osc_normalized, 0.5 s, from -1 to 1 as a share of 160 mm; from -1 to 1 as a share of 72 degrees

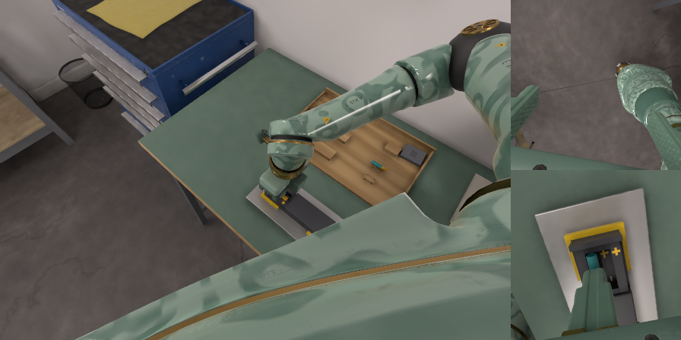R 303 -184 927, 0 0 -100, 42 -91 0, 0. L 328 492 1335, 0 0 -100, 0 -100 0, 110. Base. Head -23 60. Camera 92 -26 1481, 46 -20 -87, -40 -92 0

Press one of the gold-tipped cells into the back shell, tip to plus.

[-0.002, -0.002, -0.104, 0.000, 0.000, 0.000, 0.99, 0.000, 0.000, 0.000, 0.000, 0.000, 0.000, -1.00, 0.000, 0.000, 0.000, 0.000, 0.000]
